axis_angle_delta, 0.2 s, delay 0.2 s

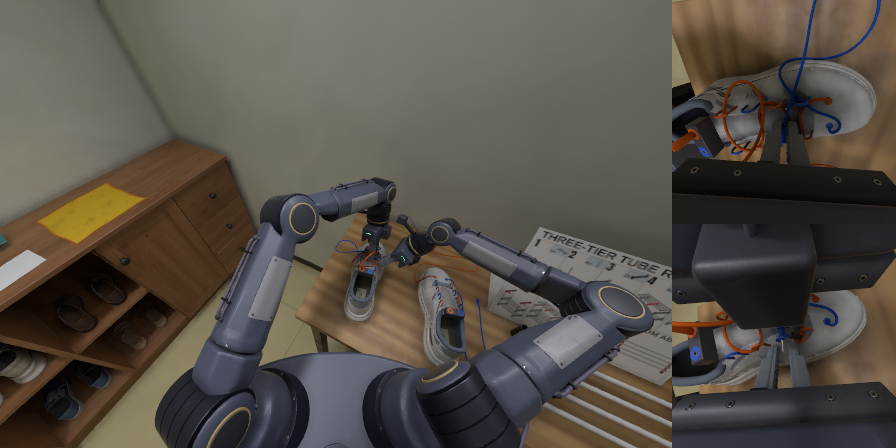R 449 -158 895, 9 59 -80, 79 -53 -31, 13. L 473 -126 903, -35 2 -94, 79 -53 -31, 7. Base. Head 0 49. Camera 52 -2 1536, 66 0 -75, 0 -100 0

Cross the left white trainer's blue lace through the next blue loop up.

right position: 0.0 0.0 0.0; gripper: 0.0
left position: 0.0 0.0 0.0; gripper: 0.0
base: 0.0 0.0 0.0
head: 0.1 0.0
